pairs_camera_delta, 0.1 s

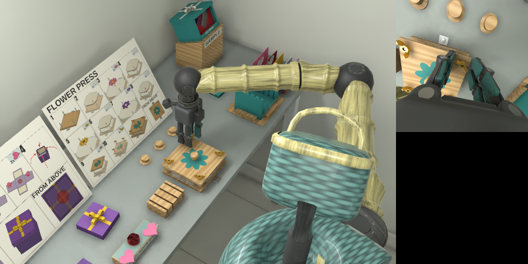R -28 12 1761, 1 70 72, 55 -60 58, 40. Base. Camera 2143, 0 -69 -72

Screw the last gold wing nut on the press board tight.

position x=-1 y=+0 z=+1 rotation rx=+0.0 ry=-17.7 rz=-18.3 | base forward=+0 left=+0 turn_left=+0.0
